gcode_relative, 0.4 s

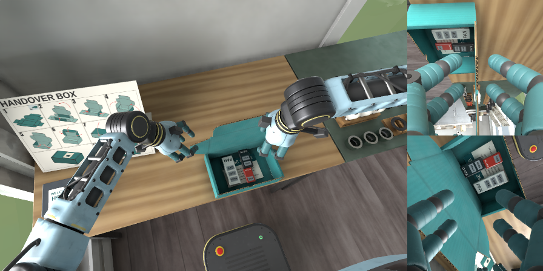R 406 -28 1075, 12 -3 -99, -87 47 -12, 42, tips 19 -29 131, 19 29 131, -19 29 131, -19 -29 131. L 482 177 1010, 4 -55 -84, 100 -2 6, 25, tips 19 21 131, 19 -21 131, -19 -21 131, -19 21 131. Base. Camera 231 214 1607, 40 -14 -91, -28 -96 2

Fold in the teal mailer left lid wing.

T1 G91 G1 X41.0 Y-0.4 Z20.6 A-1.4 B-1.6 C16.5 S41.7
T2 G91 G1 X0.0 Y0.0 Z0.0 A0.0 B0.0 C0.0 S26.0
